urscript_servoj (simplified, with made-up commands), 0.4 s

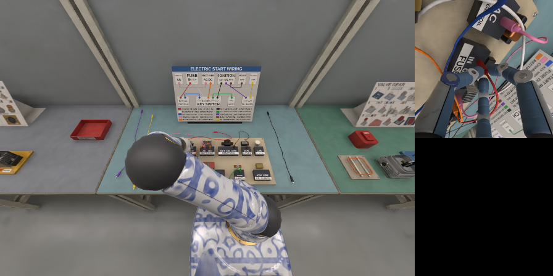R joints -82 41 -39 124 -7 3 62, 438 281 75, 52 0 -85, 85 0 52, 10, tips 0 -9 147, 14 8 146, -13 7 146. Torso joints 577. Base. Head 0 55. Camera 12 151 770, 57 0 -82, 0 -100 0
servoj([-1.4305, 0.7243, -0.6862, 2.1596, -0.1212, 0.0461, 1.0767])
rq_move(236)
set_thumb([0.000, -0.009, 0.147])
set_index([0.014, 0.008, 0.146])
set_middle([-0.013, 0.007, 0.146])
set_torso([0.577])
set_base([0.000, 0.000, 0.0000])
set_head([-0.0002, 0.9603])

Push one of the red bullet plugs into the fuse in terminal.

servoj([-1.4377, 0.7160, -0.6920, 2.1631, -0.1220, 0.0519, 1.0758])
rq_move(242)
set_thumb([0.000, -0.008, 0.147])
set_index([0.012, 0.007, 0.147])
set_middle([-0.011, 0.007, 0.146])
